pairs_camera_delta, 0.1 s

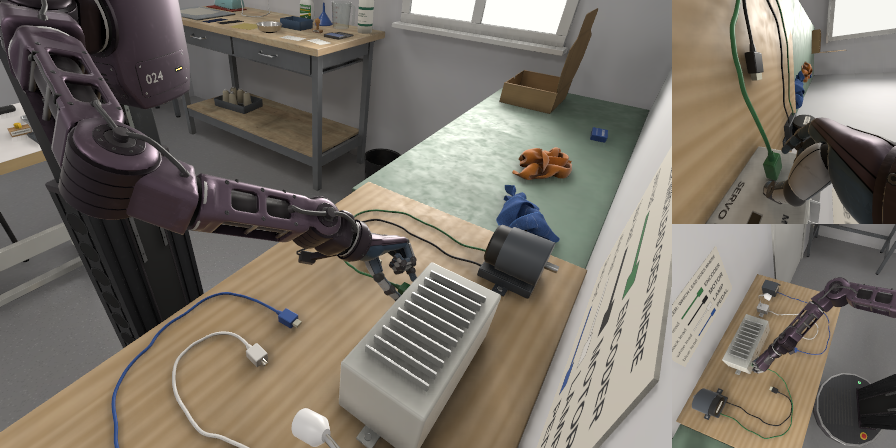R 114 103 665, 54 83 11, 60 -47 64, 27, tips 13 13 104, 13 68 105, 5 37 57, -9 34 50, -18 33 45. Camera 537, 3 -80 -59

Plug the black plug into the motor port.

position x=-8 y=-24 z=+2 rotation rx=+0.0 ry=+0.0 rz=-0.1 grip=-1 thumb thumb_x=-1 thumb_y=-1 thumb_z=+0 index index_x=+0 index_y=-2 index_z=+0 middle middle_x=+0 middle_y=-1 middle_z=+4 ring ring_x=+0 ring_y=+0 ring_z=+4 little little_x=+0 little_y=+0 little_z=+2
